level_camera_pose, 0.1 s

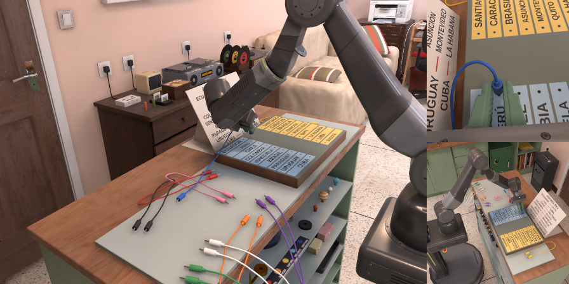R 98 465 1081, 43 71 56, 79 0 -61, 12. Base. Camera 562, -2 43 90, 100 4 0
R525616520543571556579500439012 B500500500

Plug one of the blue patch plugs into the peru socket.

R525616520543571556579500439000
